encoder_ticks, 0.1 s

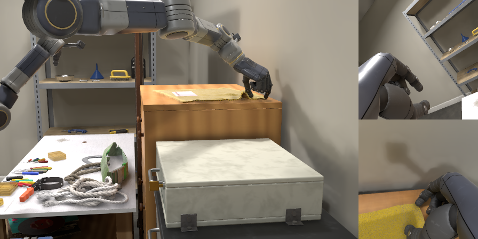R joints 16 89 -107 24 65 -65 104, 767 -346 1066, 35 7 -94, 22 -98 1, 20, tips 15 23 124, 15 73 125, 6 44 75, -10 41 66, -22 39 60. L joints 31 24 -34 116 128 82 -137, 499 399 1171, 39 59 -71, -39 -59 -71, 7, tips 15 -31 124, 16 -63 125, 7 -43 74, -10 -40 66, -21 -39 59. Torso joints 676. Camera -420 -944 1236, 77 61 -19, 62 -79 0
2229,3064,836,2322,2788,1313,3226,20,15,23,124,15,73,125,6,44,75,-10,41,66,-22,39,60,2399,2320,1658,3364,3502,2984,492,7,15,-31,124,16,-63,125,7,-43,74,-10,-40,66,-21,-39,59,676

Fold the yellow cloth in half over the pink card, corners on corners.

2228,3063,835,2333,2785,1309,3237,9,15,32,122,16,60,123,6,44,73,-10,41,64,-21,39,58,2398,2322,1658,3363,3503,2985,492,7,16,-31,124,15,-63,125,7,-43,74,-10,-40,65,-22,-39,58,675
